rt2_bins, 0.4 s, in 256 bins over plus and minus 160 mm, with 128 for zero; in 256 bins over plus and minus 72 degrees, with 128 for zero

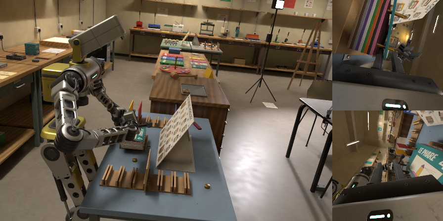R 335 -52 206, -4 100 1, 38 3 -93, 30. L 283 31 101, 53 -84 -13, 11 -8 99, 23. Base. Camera 511 -1387 742, -1 94 -35, 99 5 10

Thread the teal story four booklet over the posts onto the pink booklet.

0 128 128 128 128 128 128 187 111 107 133 128 128 122 202 128 128 128
